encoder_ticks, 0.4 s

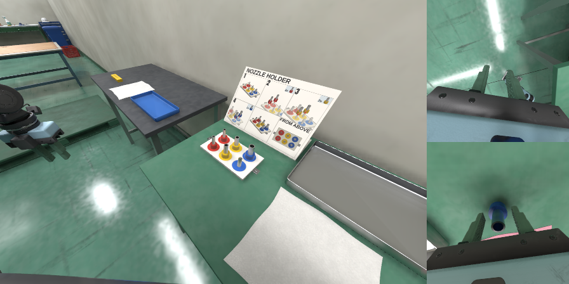R joints 100 125 -94 102 -86 73 -154, 154 -691 37, -1 -1 -100, -76 -65 1, 56. L joints 103 74 -71 85 86 -98 25, 479 543 115, -1 0 -100, 27 -96 0, 35. Torso joints 423. Base. Head 3 43. Camera 188 4 477, 73 4 -68, 5 -100 0
3188,3465,976,3205,1075,2875,296,56,3224,2893,1244,3011,3032,929,2335,35,423,0,0,2048,2080,2536

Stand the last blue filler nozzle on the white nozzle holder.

3188,3465,976,3205,1075,2875,296,7,3224,2893,1244,3011,3032,929,2335,35,423,0,0,2048,2080,2536
